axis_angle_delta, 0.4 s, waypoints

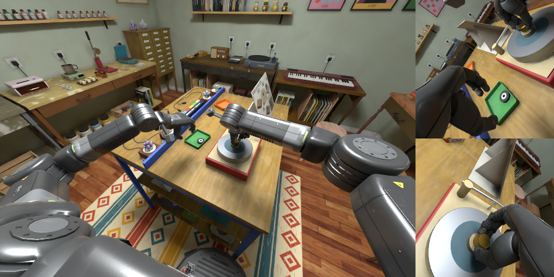R 543 70 131, 0 0 -100, 97 -26 0, 21, tips 16 29 124, 23 65 125, 6 65 125, -10 40 63, -21 39 57. L 477 291 164, 31 5 -95, -83 50 -25, 44, tips 15 -17 124, 23 -77 125, 6 -76 125, -10 -40 66, -21 -39 60. Base. Camera 57 32 578, 69 25 -68, 34 -94 0

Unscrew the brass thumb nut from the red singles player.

right position: 0.0 -0.2 -0.1; rotation: 0.01 0.01 1.00 49.6; gripper: 0.6; thumb: 0.0 1.2 -0.3; index: -0.1 -0.5 -0.2; middle: 0.0 -0.6 -0.2; ring: 0.0 0.0 -0.5; little: 0.1 0.1 -0.3
left position: 0.0 0.0 0.0; rotation: 0.05 0.72 0.69 0.3; gripper: 4.3; thumb: 0.0 0.1 0.0; index: 0.0 0.0 0.0; middle: 0.0 0.0 0.0; ring: 0.0 0.0 -0.1; little: 0.0 0.0 0.0
base: -0.1 0.0 0.0
